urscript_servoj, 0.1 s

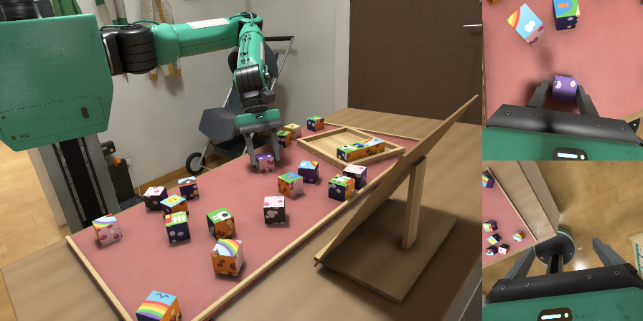R joints 115 45 -90 107 -67 102 -116, 515 -199 330, 0 0 -100, 0 -100 0, 110. L joints 81 102 -101 132 69 -52 21, 400 453 38, 38 -10 -92, -26 -96 0, 52. Torso joints 589. Base. Camera 1077 73 385, -83 38 -41, 46 88 -11
servoj([2.0135, 0.7793, -1.5682, 1.8619, -1.1743, 1.7765, -2.0165]) # right
rq_move(0) # right
servoj([1.4125, 1.7802, -1.7613, 2.3119, 1.2087, -0.9062, 0.3596]) # left
rq_move(135) # left
set_torso([0.589])
set_base([0.000, 0.000, 0.0000])

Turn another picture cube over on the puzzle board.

servoj([2.0144, 0.7805, -1.5674, 1.8640, -1.1730, 1.7767, -2.0152]) # right
servoj([1.4179, 1.6065, -1.6570, 2.2131, 1.3868, -1.2838, 0.3632]) # left
set_base([0.000, 0.000, 0.0005])
